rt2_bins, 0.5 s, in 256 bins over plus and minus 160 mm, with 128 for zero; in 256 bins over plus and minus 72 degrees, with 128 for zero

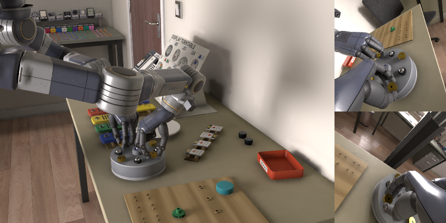R 464 -43 70, 0 0 -100, -100 -5 0, 15, tips 15 32 124, 23 62 125, 6 62 124, -10 43 56, -22 41 51. L 380 60 64, 0 0 -100, -60 80 0, 15, tips 14 -33 124, 24 -63 125, 6 -62 125, -9 -41 57, -22 -42 52. Base. Camera 344 -1062 596, 15 92 -36, 99 -17 -2

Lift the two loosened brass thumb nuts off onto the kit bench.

0 128 128 128 128 128 128 254 128 128 128 128 128 128 128 129 129 128 128 128 128 128 128 128 128 131 128 128 211 254 128 128 128 128 128 128 128 128 128 128 127 127 128 128 128 128 128 128
